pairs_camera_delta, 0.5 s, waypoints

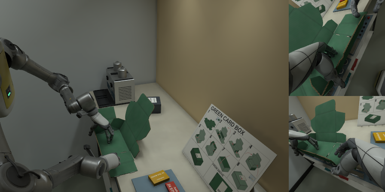R -189 310 1152, -41 34 85, 87 -16 48, 47, tips 13 19 134, 25 83 135, 7 82 135, -11 83 132. L -253 235 1362, -20 86 47, -96 -27 9, 99, tips 9 8 134, 26 -109 136, 6 -106 135, -12 -110 132. Base. Camera 1651, -1 -90 -43

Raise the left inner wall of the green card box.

R: position x=+1 y=-1 z=+2 grip=-1 thumb thumb_x=+0 thumb_y=+0 thumb_z=+0 index index_x=+0 index_y=-1 index_z=+0 middle middle_x=+0 middle_y=+0 middle_z=+0 ring ring_x=+0 ring_y=+0 ring_z=+0 | L: position x=-3 y=+9 z=+8 rotation rx=+0.3 ry=-1.1 rz=+2.6 grip=+5 thumb thumb_x=+0 thumb_y=+0 thumb_z=+0 index index_x=-1 index_y=+0 index_z=+0 middle middle_x=+0 middle_y=-17 middle_z=+0 ring ring_x=+0 ring_y=+0 ring_z=+0 | base forward=+0 left=+0 turn_left=+0.0
